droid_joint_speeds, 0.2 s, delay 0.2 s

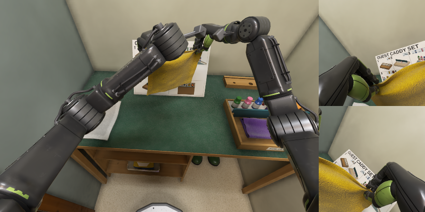R joints 63 26 -27 78 57 -63 -2, 682 -154 317, 35 31 -88, 79 40 45, 2, tips 17 30 124, 21 48 125, 4 46 125, -12 47 121, -28 49 109. L joints 70 1 -52 90 -4 -108 68, 607 17 327, 45 7 -89, -80 -42 -44, 2, tips 15 -29 124, 23 -45 124, 4 -47 126, -13 -47 122, -28 -49 109. Torso joints 433. Base. Head 0 48. Camera 103 -2 600, 67 0 -75, 0 -100 0

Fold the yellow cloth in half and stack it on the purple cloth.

[-0.01, 0.02, 0.01, 0.00, 0.02, 0.00, -0.02, 1.00, 0.000, 0.000, 0.000, 0.000, 0.000, 0.000, 0.000, 0.000, 0.000, 0.000, 0.000, 0.000, 0.000, 0.000, 0.000, 0.01, -0.02, -0.01, -0.02, -0.01, 0.00, 0.00, 1.00, 0.000, 0.000, 0.000, 0.000, 0.000, 0.000, 0.000, 0.000, 0.000, 0.000, 0.000, 0.000, 0.000, 0.000, 0.000, 0.000, 0.000, -0.063, -0.19, 0.00, 0.00]
